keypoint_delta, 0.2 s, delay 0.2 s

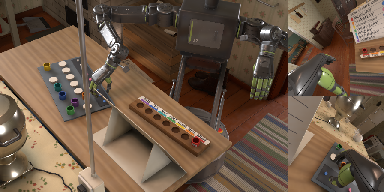R -155 1185 1339, 0 100 1, -87 0 -49, 45, tips 15 16 124, 24 77 125, 6 77 125, -10 40 66, -21 39 59. L 493 977 1163, 0 100 0, 26 0 96, 96, tips 15 12 123, 21 -106 124, 4 -106 125, -13 -107 122, -28 -104 102. Base. Camera 1262, 3 67 74, 100 -4 0

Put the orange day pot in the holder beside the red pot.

R427501520505500498494499499t500500500i500500500m500501500r500500500l500500499 L500500500 B500500500
